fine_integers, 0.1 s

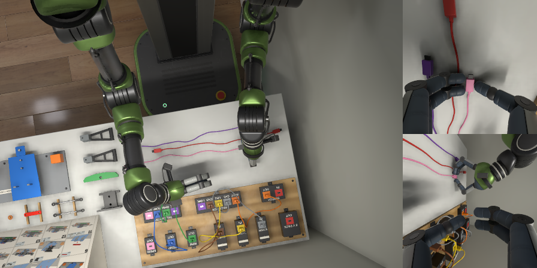R 508 -3 115, -10 95 -30, -13 28 95, 14, tips 0 -16 129, 12 15 131, -12 15 131. L 426 147 0, 0 0 -100, 100 2 0, 13, tips 0 16 129, 12 -16 131, -12 -14 131. Base. Camera 461 -22 1401, -7 2 -100, 18 98 0
50823,-260,11537,2540,-25153,-18612,1377,0,-1620,12927,1151,1474,13074,-1151,1460,13065,42637,14724,44,-22023,-22358,-27,1348,0,1563,12912,1152,-1578,13073,-1151,-1411,13067,0,0,0

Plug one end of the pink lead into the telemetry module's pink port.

50851,-251,11524,2541,-25153,-18612,1395,0,-1641,12937,1152,1480,13112,-1151,1470,13104,42542,14745,-231,-21992,-22329,26,610,0,1163,12912,1152,-1078,13073,-1151,-911,13067,-3,3,3
